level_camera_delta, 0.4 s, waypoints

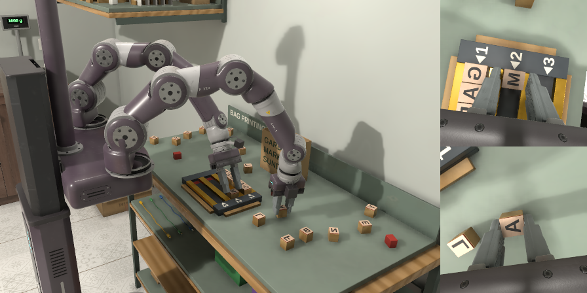R 201 672 1064, -5 98 17, 97 1 24, 29. L 50 654 1158, 27 86 -43, -85 0 -52, 36. Base. Camera 1526, 1 40 92, 100 -2 0

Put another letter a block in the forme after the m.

R491449500498455492490 L495468570503492501501 B500500500
